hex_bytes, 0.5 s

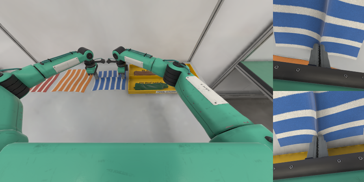R -109 527 554, 0 100 0, -4 0 100, 2. L -325 526 548, 1 100 1, 5 1 -100, 2. Base. Head 0 52. Camera 1356, 0 79 61, 100 0 0

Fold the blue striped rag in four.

8027015DB800800800FFF7FA8E15D0800800800FF6800800800800800
